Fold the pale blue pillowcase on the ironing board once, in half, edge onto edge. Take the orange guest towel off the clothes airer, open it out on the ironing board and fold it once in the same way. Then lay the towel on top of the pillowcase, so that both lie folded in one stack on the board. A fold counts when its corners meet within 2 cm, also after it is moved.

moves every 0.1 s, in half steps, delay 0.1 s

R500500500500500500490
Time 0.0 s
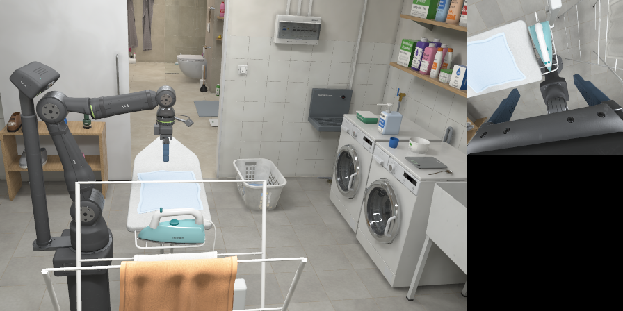C524 R447674635500600500517500401110

R497510517500494500500
R494526545500486500500
R489542575500476500500
R485554596500470500500
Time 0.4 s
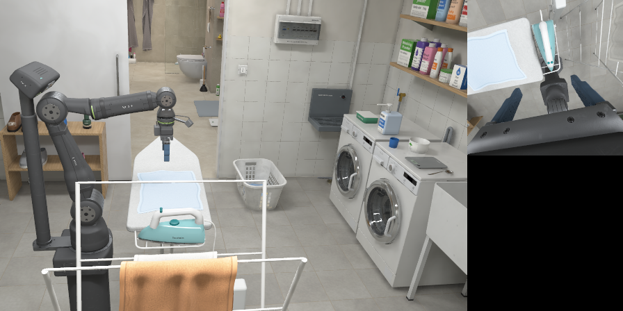C524 R446679644500600500525500403100

R483562612500464500500
R483566614501462501500
R483568620503462500500
R482568621503462500500
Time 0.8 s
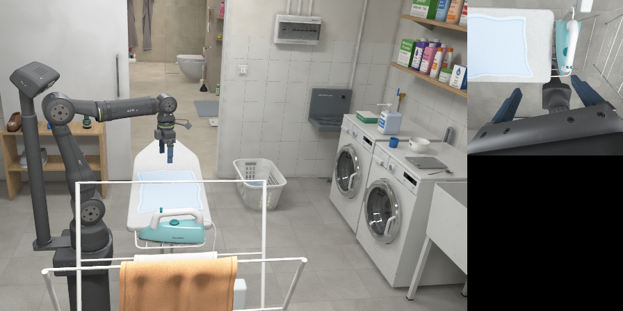C524 R442692666500600499549500413100

R482568621503462500500
R482568619501462501500
R483570623501460501500
R483568623500460500500
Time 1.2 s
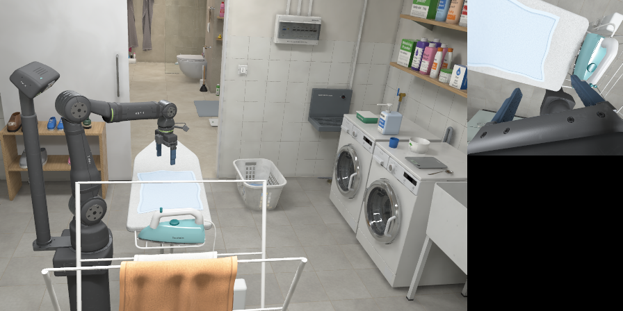C524 R439706691500600499571500429100

R482568621501462499500
R482570621503462500500
R484568619503462500500
R484570624501460501500
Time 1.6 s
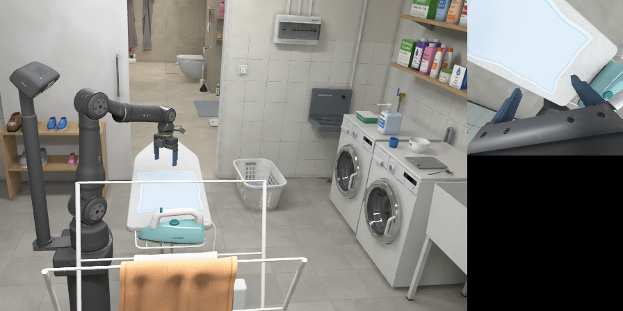C524 R435720716500600499587500451100

R482566619501462501500
R483570620501462501500
R483568620503462500500
R484568621501462499500
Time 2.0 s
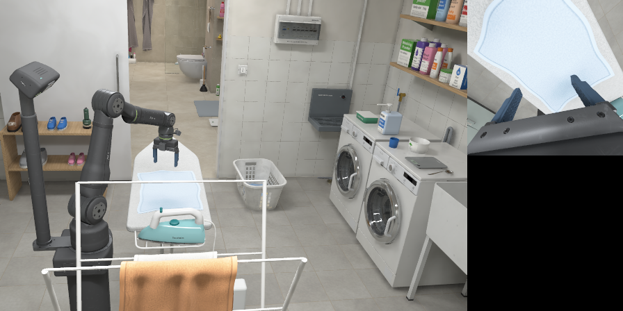C524 R431734740500600499597500476100

R484566619501462499500
R484568621501460501500
R486570617501462501500
R486570606503466500500
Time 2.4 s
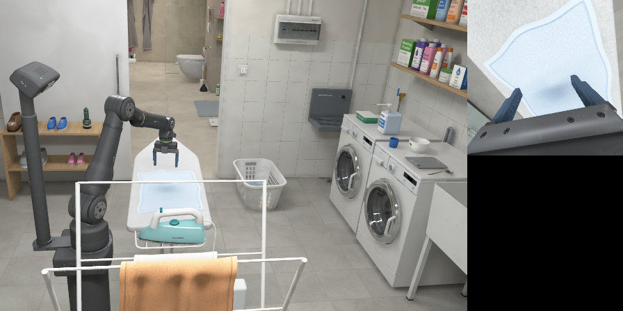C524 R428748764500600499600500504100

R491566576503476500500
R495562544501486499500
R500554514
R501548504
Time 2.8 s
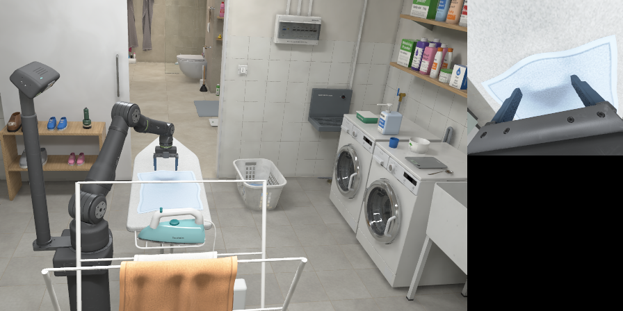C524 R426760775500600500599500515100

R503536500
hold
hold
hold
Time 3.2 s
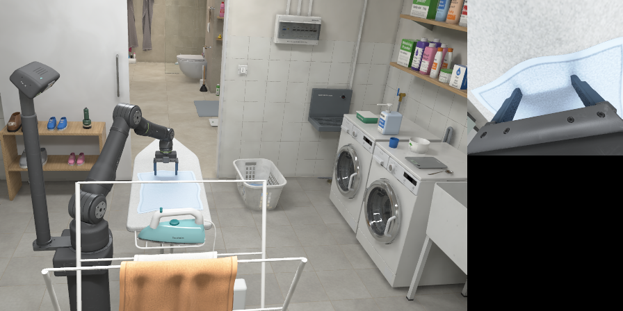C524 R427765775501600500599500515100

R500500500
hold
R500504500
hold
R500506500
R500504500
R500506500
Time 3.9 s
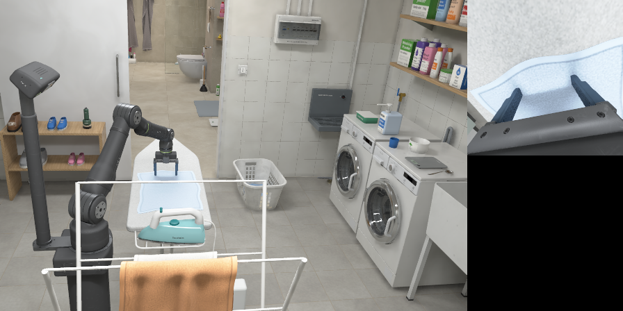C524 R427765775500600500599500515100

R500500500
hold
hold
hold
hold
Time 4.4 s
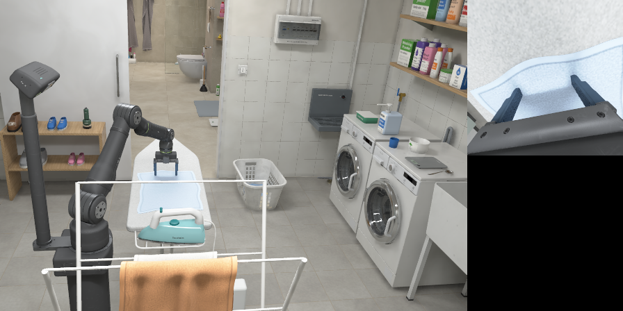C524 R427765775500600500599500515100

hold
R500502500
R500504500
R500506500
hold
R500506500500500500500
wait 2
R500506508
R498506530
R498506549500502500500
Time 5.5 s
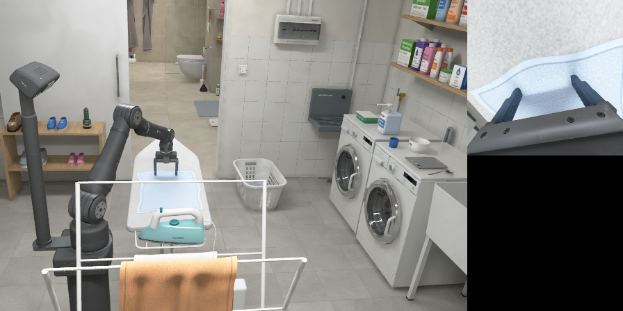C524 R427765777500600500599500515100

R498506561
R498508561500502500500
R496508562
R498508561
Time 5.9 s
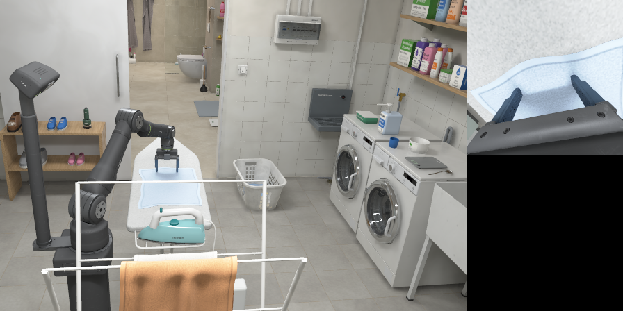C524 R426765789500600499599500514100

R496508559500502500500
R496508559
R496508562501502499500
R498508561
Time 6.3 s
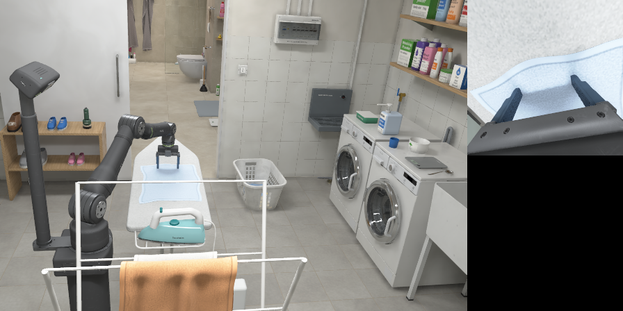C524 R426765800500600499599500513100

R498508561
R498508561500502500500
R496508559501504499500
R497508548
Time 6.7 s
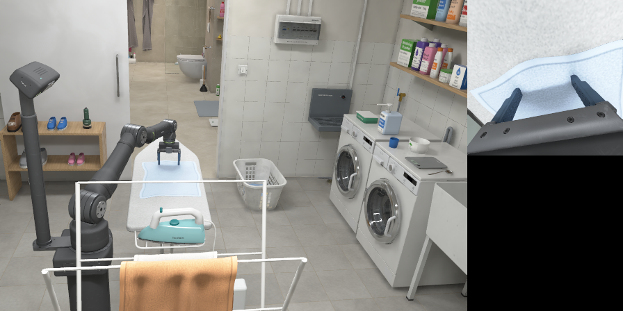C524 R426765812500600499599500511100

R498508530
hold
hold
hold
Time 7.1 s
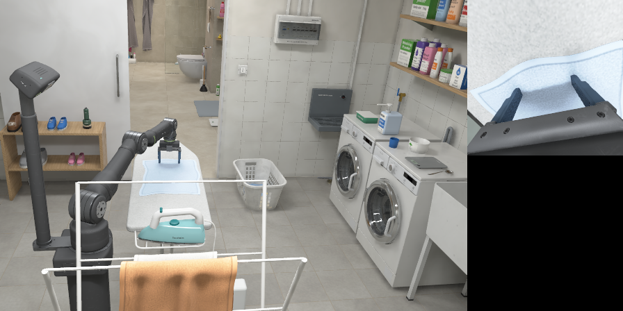C524 R426765815500600500599500511100

R500474500
R503446494
R510424468
R519428434500502500500
R528430403
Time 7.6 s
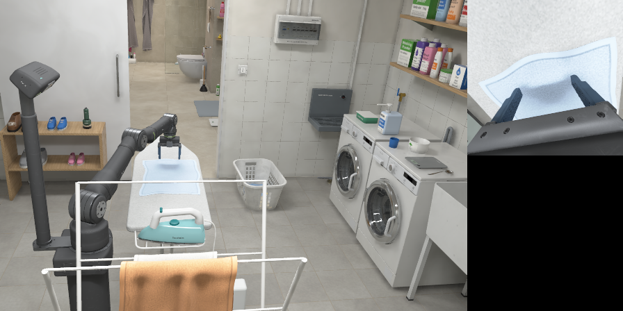C524 R427755811501600500599499511100

R534444386
R537450377500502500500
R537454377
R537454377
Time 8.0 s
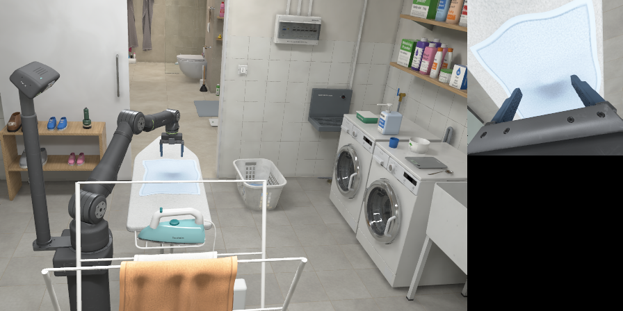C524 R433743788501600501600499510100

R537454377
R535456379499502501500
R535454379
R534456386
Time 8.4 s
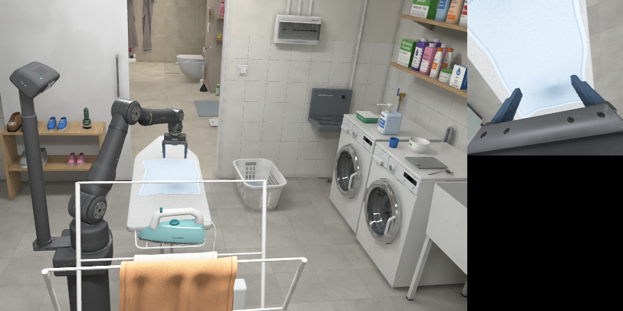C524 R441734763500600501600500509100

R532458390499502499500
R529464404
R524470424
R515484458
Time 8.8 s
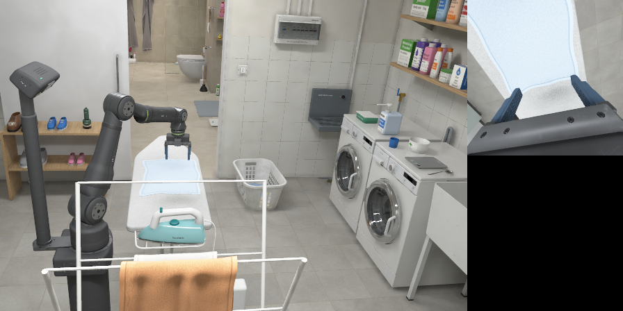C524 R447726742501600501600499508100

R504494484
hold
hold
hold
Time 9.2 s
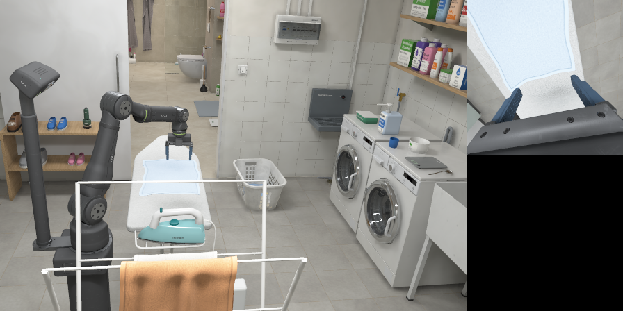C524 R448724738501600501600499508100

hold
R510512499507490504475
R521528496514478509500
R531542492521466513500
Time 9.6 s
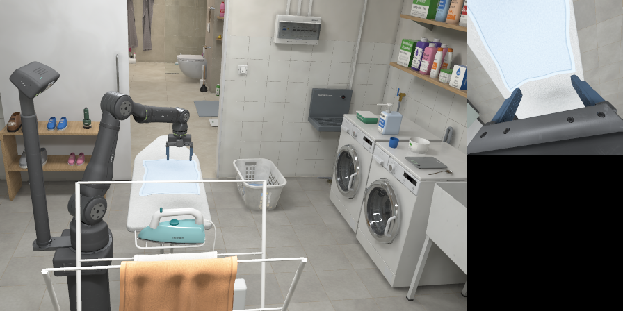C524 R450727738497600505599502515099

R533548493525462514500
R533544493524464513500
R526536495520470512500
R524532493517474509500
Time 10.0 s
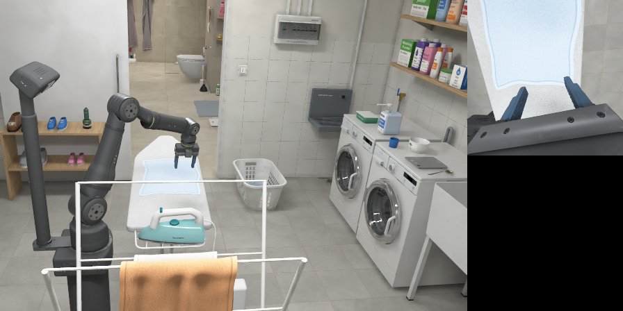C524 R456736737485597519592506540075

R524532493518474510500
R528542492522466514500
R537554489528456517500
R540560486531452517500
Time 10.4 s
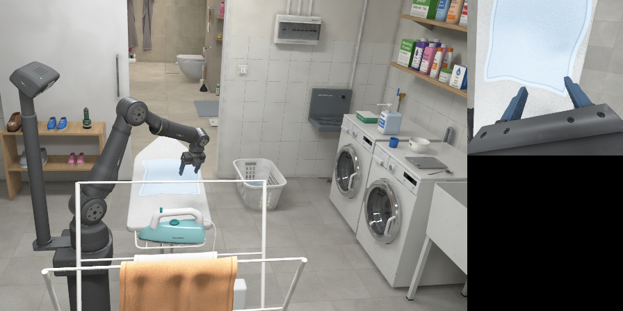C524 R462744735471591528579507561075

R540558486532454516500
R528558489522464512500
R518560493515476507500
R507556499
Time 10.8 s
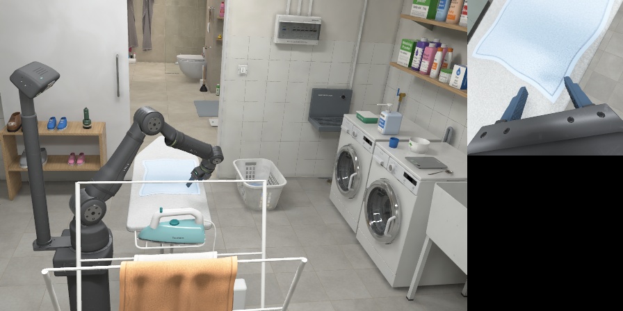C524 R468757733454583533560501580075

R504546499
R500526500500500500500
hold
hold
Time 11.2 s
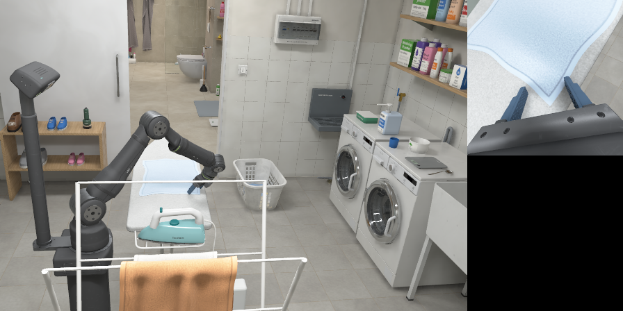C524 R469763732453582534559500581075

hold
R500500500
R500502500
R500504500
R500504500
R500504500
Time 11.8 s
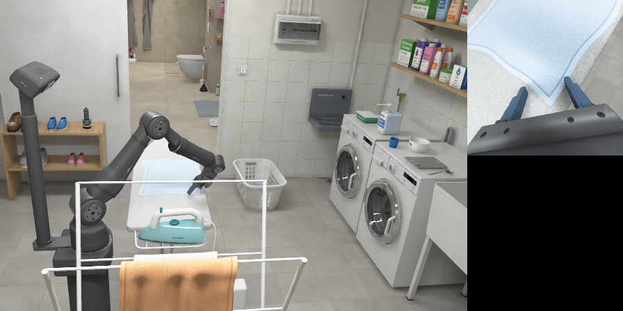C524 R469763732454582534559500581075

R500504500
R500504500
hold
R500504500
hold
R500500500
